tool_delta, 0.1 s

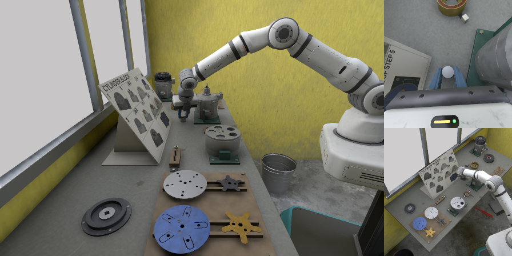R -48 340 936, -14 87 47, 96 -1 30, 27. Base. Camera 369, 0 40 92, 100 1 0

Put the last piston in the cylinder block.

R509501479500500500491 B500500500
